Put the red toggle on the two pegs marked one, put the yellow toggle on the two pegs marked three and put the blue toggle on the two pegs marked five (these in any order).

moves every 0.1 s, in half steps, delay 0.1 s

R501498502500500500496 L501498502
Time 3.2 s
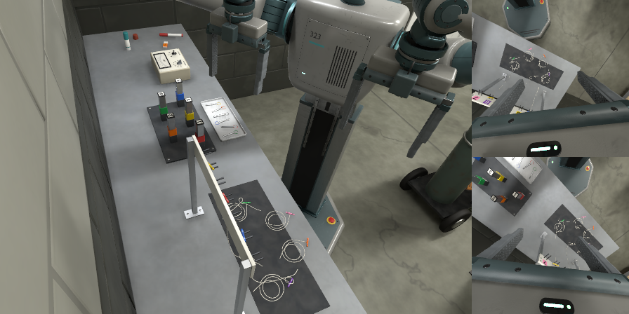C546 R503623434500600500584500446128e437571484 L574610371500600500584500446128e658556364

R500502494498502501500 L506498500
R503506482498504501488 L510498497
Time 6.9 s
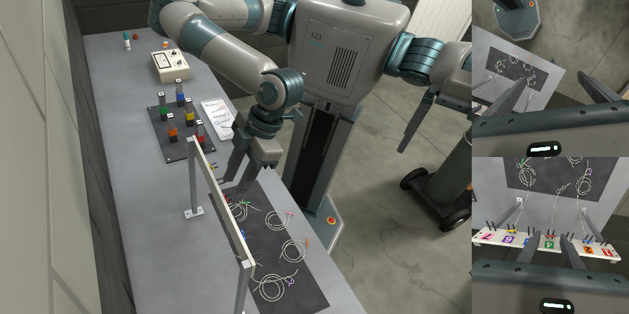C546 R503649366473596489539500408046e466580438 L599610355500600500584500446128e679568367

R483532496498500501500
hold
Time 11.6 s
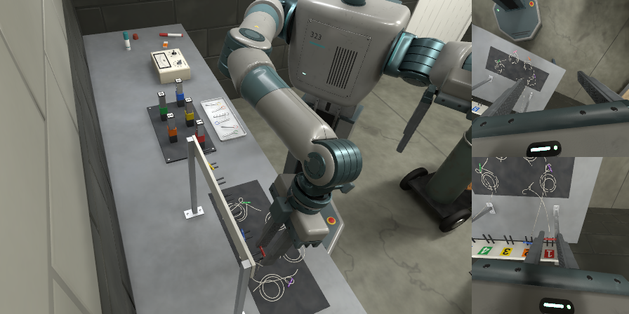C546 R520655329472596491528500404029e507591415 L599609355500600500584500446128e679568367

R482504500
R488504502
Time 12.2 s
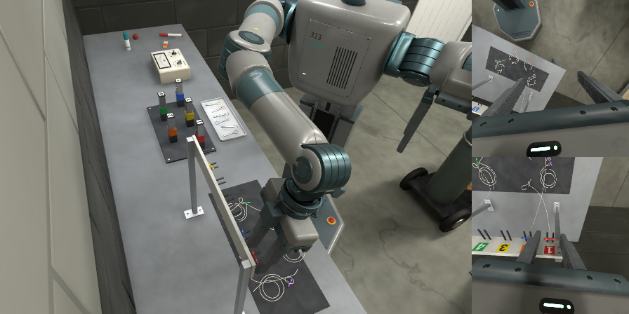C546 R516656328472596492528500404046e507592415 L599610355500600500584500446128e679568367

hold
hold
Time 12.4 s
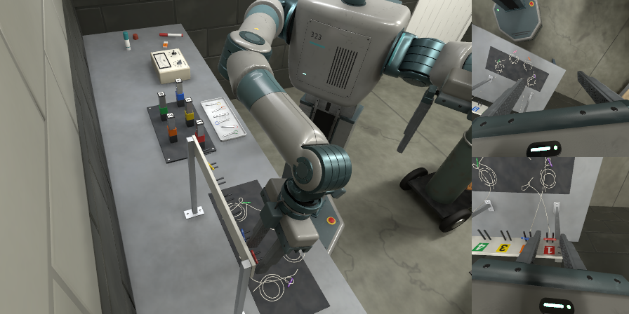C546 R516656328472596492528500404046e507592415 L599610355500600500584500446128e679568367

hold
hold
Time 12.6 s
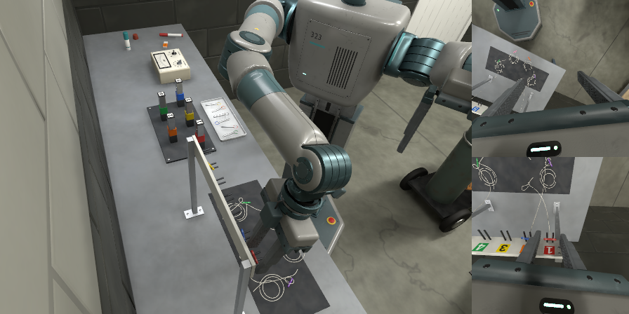C546 R516656328472596492528500404046e507592415 L599610355500600500584500446128e679568367

hold
hold
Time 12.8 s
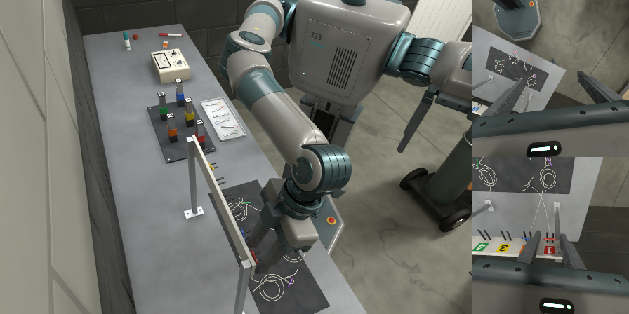C546 R516656328472596492528500404046e507592415 L599610355500600500584500446128e679568367

hold
R502482506
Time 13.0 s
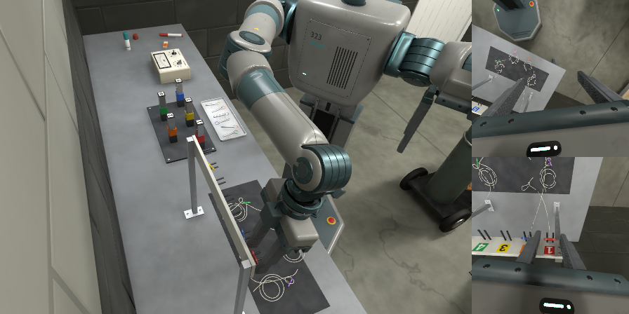C546 R516656328472596492528500404046e507592415 L599610355500600500584500446128e679568367

R505468509
R507454512500498500500
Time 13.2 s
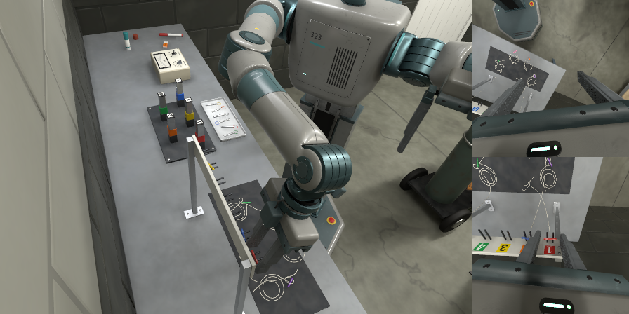C546 R516655328472596492528500404046e507592415 L599610355500600500584500446128e679568367

R507454518500496500500
R497464531500492500500
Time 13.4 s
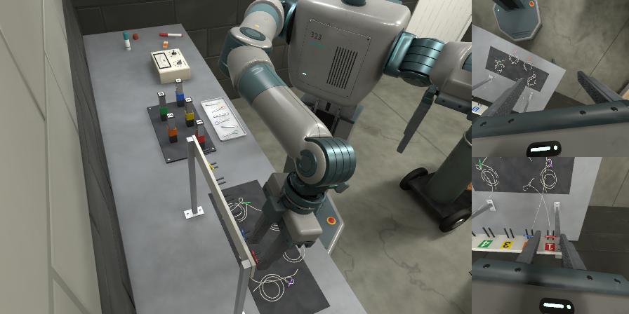C546 R517652329472596492528500404046e507590415 L599610355500600500584500446128e679568367

R488482544500488500500
R474496556500486500500
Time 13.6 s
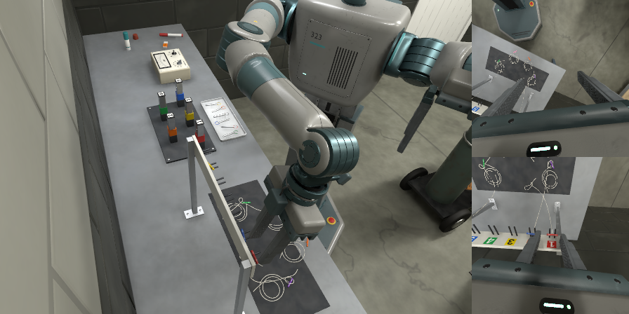C546 R517649331472595491530500405046e505588416 L600610355500600500584500446128e679568367

R468504561500486500500
R470506554500488500500 L498498504
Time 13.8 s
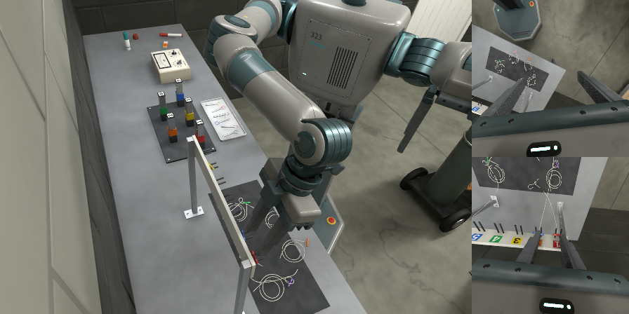C546 R516649334472595490533500406046e499586418 L599610355500600500584500446128e679568367

R478506542502492499500
hold
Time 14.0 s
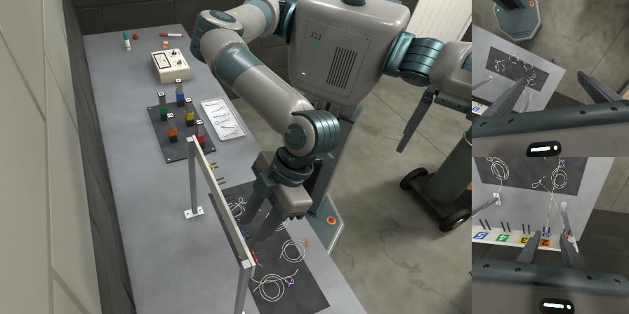C546 R512650339472595488537499407046e491585421 L599609356500600500584500446128e679568367

R495502512502498499500
hold
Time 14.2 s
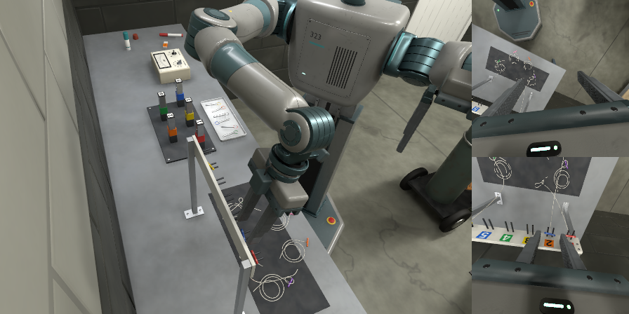C546 R511650341472595488538500408046e488584423 L599610356500600500584500446128e679568367

hold
hold
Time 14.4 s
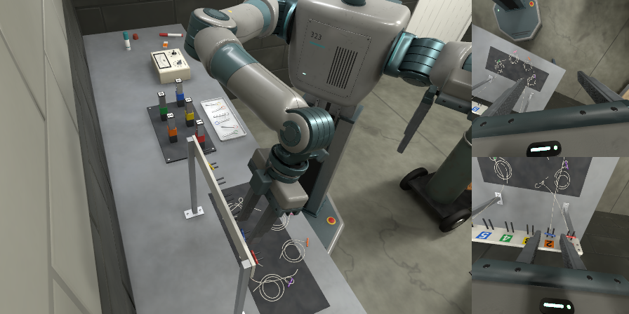C546 R512650341473595489539500408046e488585423 L599610355500600500584500446128e679568367

hold
hold
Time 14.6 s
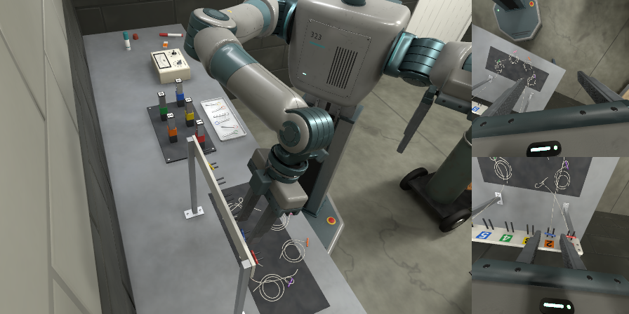C546 R511650341473596489539500408046e488585423 L599610355500600500584500446128e679568367

R495510504
R494522502
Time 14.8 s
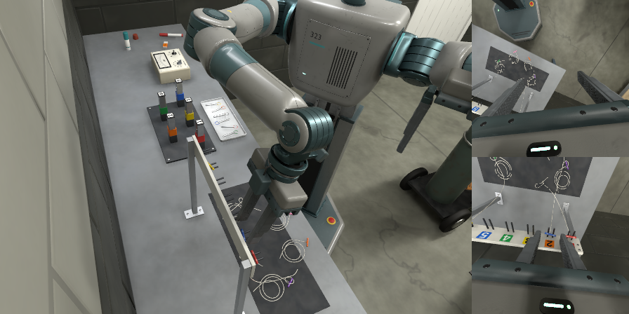C546 R511650341473596489538500408046e488585423 L599610355500600500584500446128e679568367

R491532502
R490530501
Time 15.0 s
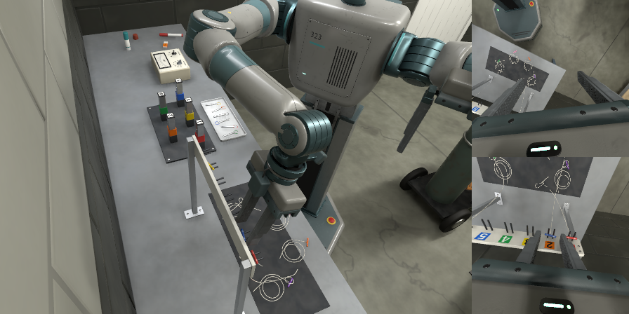C546 R511653341473596489539500408046e487585423 L599610355500600500584500446128e679568367

R493520501
hold
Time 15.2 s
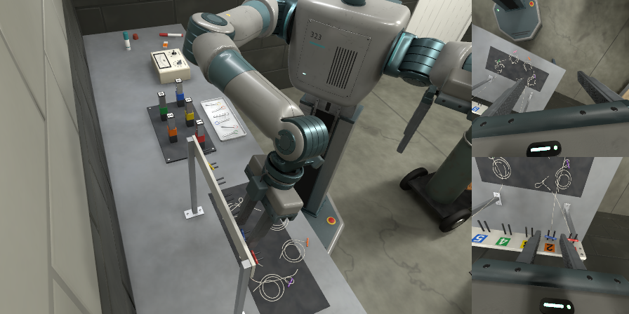C546 R510655340473596489538500408046e487587423 L599610355500600500584500446128e679568367

hold
R498500504500500500492
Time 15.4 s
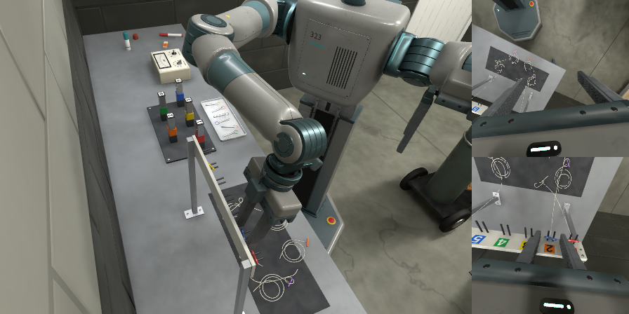C546 R510656340473596489539500408046e487588423 L599610355500600500584500446128e679568367

hold
hold
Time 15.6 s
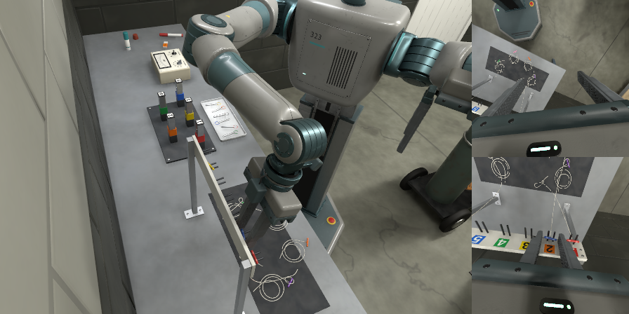C546 R510656340473596489539500408038e487588423 L599610355500600500584500446128e679568367

hold
R500498503500500500486
hold
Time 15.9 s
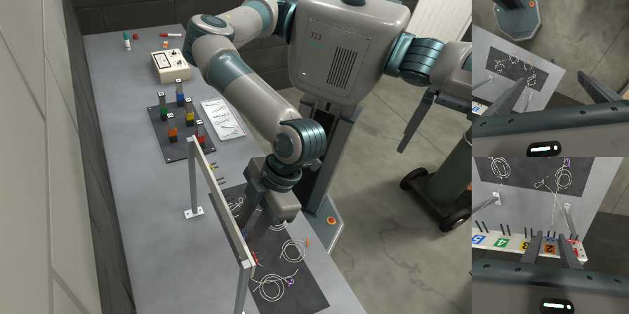C546 R510656340473596489539500408038e487588423 L599610355500600500584500446128e679568367

hold
hold
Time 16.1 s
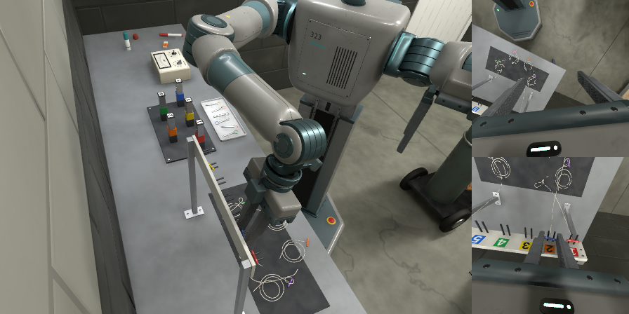C546 R510656340473596489538500408029e487588423 L599610355500600500584500446128e679568367

R501498504
R505494506
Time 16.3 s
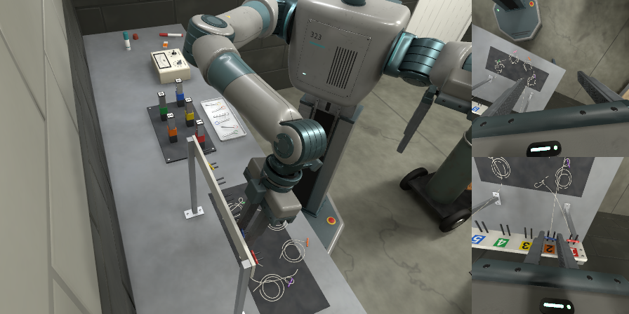C546 R510656340473596489539500408029e487588423 L599610355500600500584500446128e679568367

R511490509
R526488515
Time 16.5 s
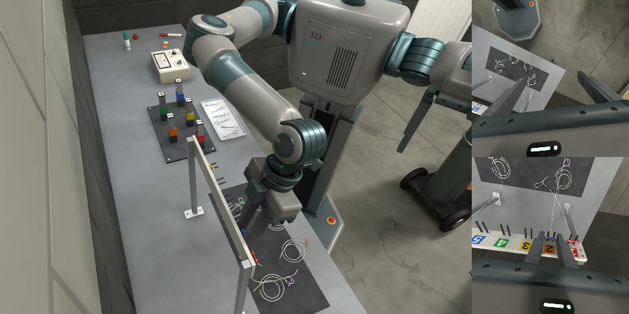C546 R510656340473596489538500408029e487588423 L599610355500600500584500446128e679568367

R538490520
R542492522
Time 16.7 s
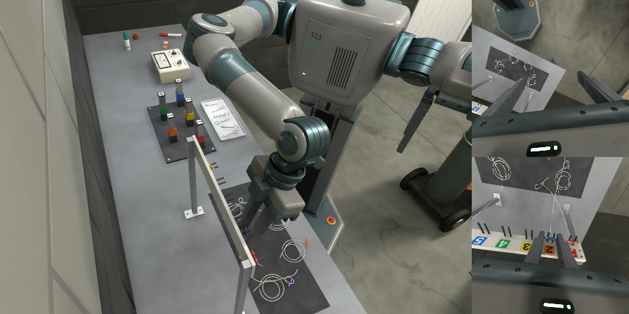C546 R512655341473596489539500408029e487587423 L599610355500600500584500446128e679568367

R538494520
R526496515
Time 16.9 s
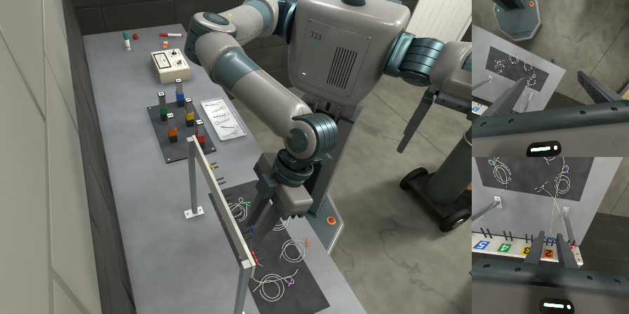C546 R516655343472595489539500408029e488587422 L599610355500600500584500446128e679568367

hold
hold
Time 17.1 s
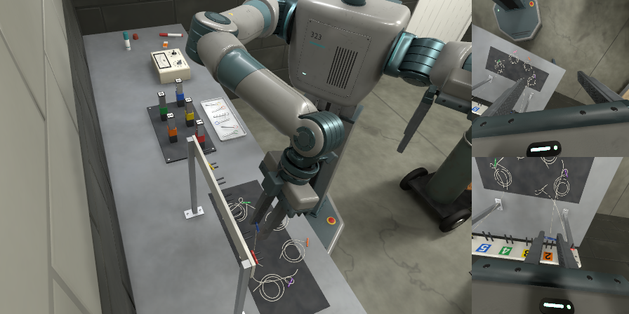C546 R518655344472595489539500408029e489586422 L599610355500600500584500446128e679568367

hold
hold
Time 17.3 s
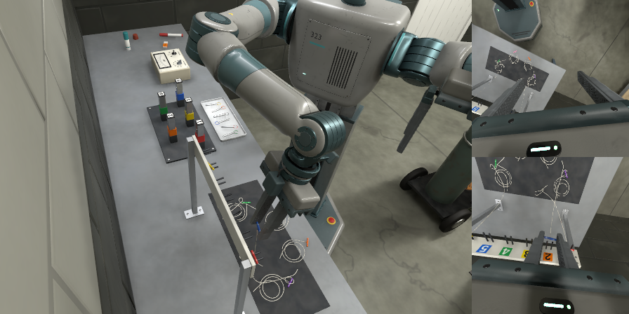C546 R518655344473596489539500408029e489586422 L599610355500600500584500446128e679568367

hold
R497498518
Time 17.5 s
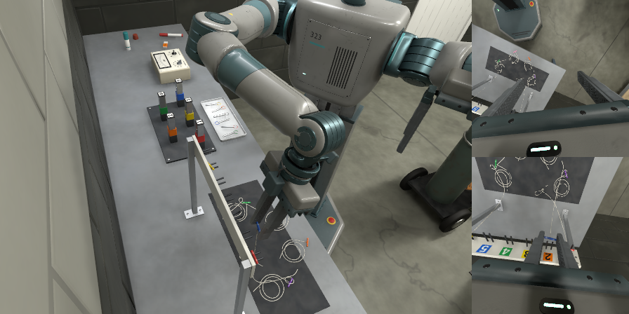C546 R518655344473596489539500408029e489586422 L599610355500600500584500446128e679568367

R491498536500498500500
R479498568500496500500e443484532
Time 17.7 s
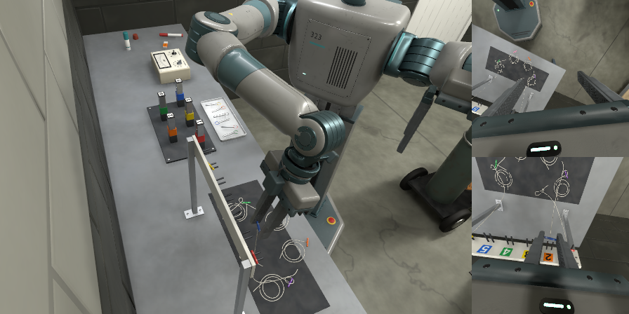C546 R518655345473596489538500408029e488586422 L599610355500600500584500446128e679568367

R468498595499494498500
R454498620499492498500
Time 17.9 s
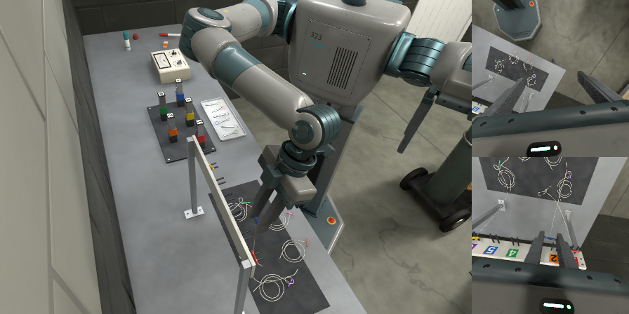C546 R517655349472595488540500408029e485585424 L599610355500600500584500446128e679568367

R449498632502492499500
R446498634502492499500
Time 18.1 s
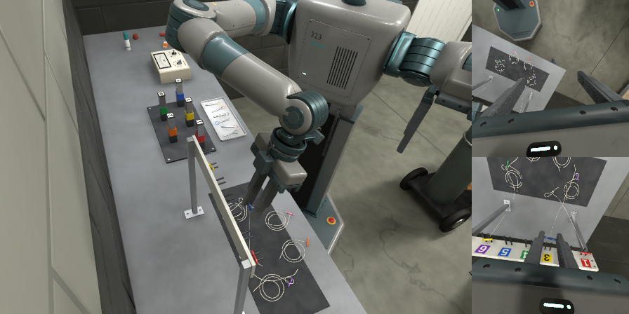C546 R514655356473595487541499409029e476583430 L599610355500600500584500446128e679568367

R449498626503494500500
R456500603503496500500
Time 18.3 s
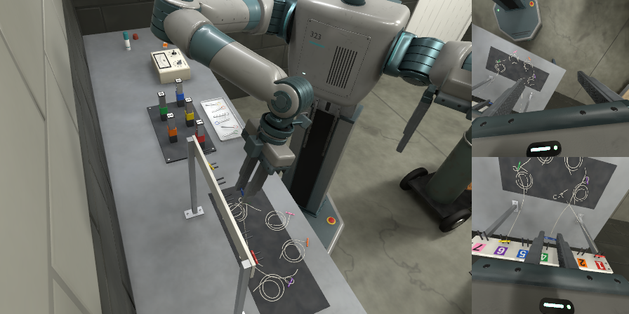C546 R509655369473595486544499410029e468581436 L599609356500600500584500446128e679568367

R464500572503496500500
R468500540
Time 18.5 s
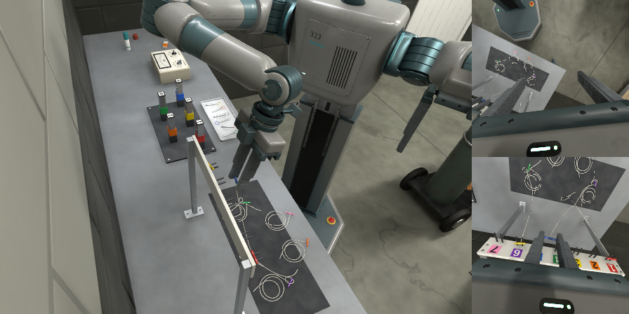C546 R505655377473595485545499411029e461581442 L599610356500600500584500446128e679568367

R472498516
R470498499
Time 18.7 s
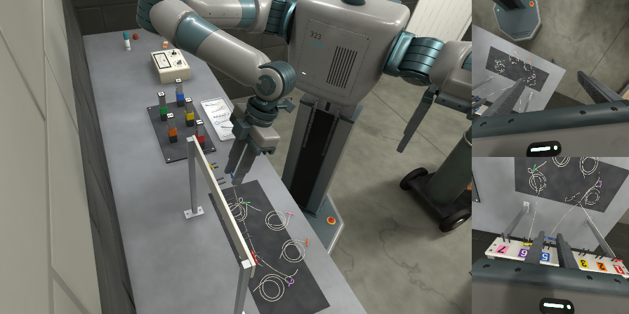C546 R503655380474595486546500411029e458581445 L599610356500600500584500446128e679568367

R467500491
R465502490
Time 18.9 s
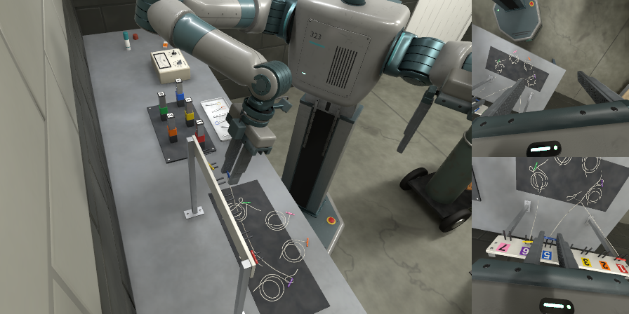C546 R501655380474596486546500411029e457581446 L599610355500600500584500446128e679568367

R467504489
R475504492
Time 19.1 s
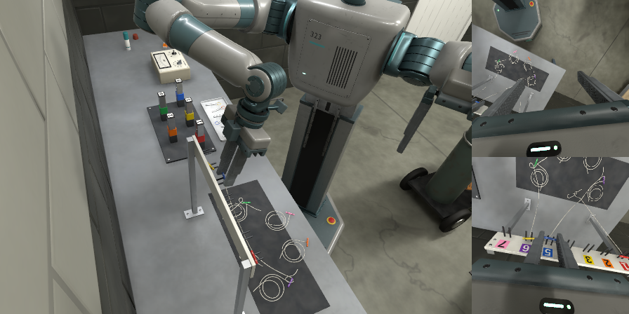C546 R498655378474596486546500411029e456581447 L599610355500600500584500446128e679568367

R483506496
R492504499
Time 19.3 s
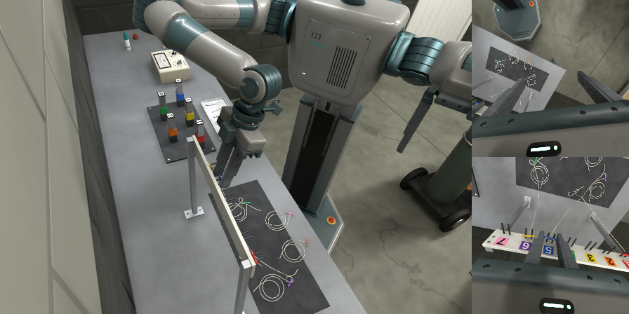C546 R496656377474596486546500411029e455582448 L599610355500600500584500446128e679568367

R496502501500500500517
hold
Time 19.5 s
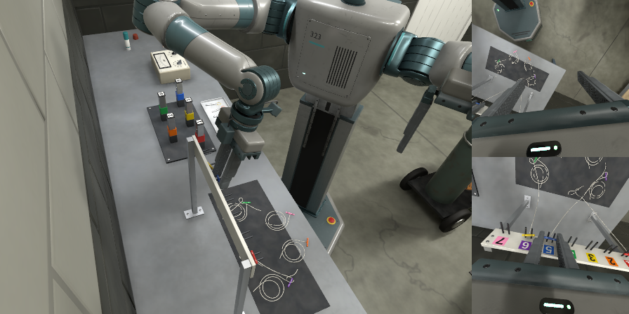C546 R495656377474595486546500411030e455582448 L599610355500600500584500446128e679568367

hold
hold
